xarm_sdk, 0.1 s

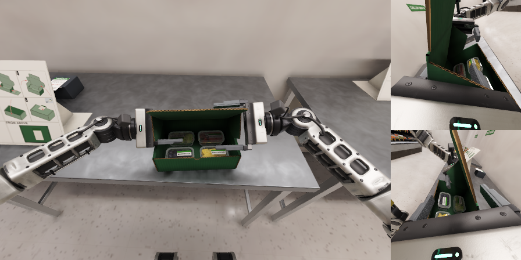R 415 -66 165, 7 99 -15, 85 2 53, 110. L 434 51 140, 13 -99 -10, -74 -3 -67, 69. Base. Head 0 48. Camera 119 0 479, 67 0 -74, 0 -100 0
right.set_servo_cartesian([415.4, -66.4, 165.1, 106.0, -56.3, 162.3])
right.set_gripper_position(850)
left.set_servo_cartesian([433.5, 51.4, 140.2, -98.4, -47.4, -166.4])
left.set_gripper_position(530)
base.move(0.0, 0.0, 0.0)
head.move(-0.1, 48.1)

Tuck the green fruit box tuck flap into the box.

right.set_servo_cartesian([402.9, -74.4, 199.3, 114.7, -63.8, 154.4])
left.set_servo_cartesian([432.8, 51.1, 139.0, -99.3, -47.5, -166.0])
left.set_gripper_position(498)
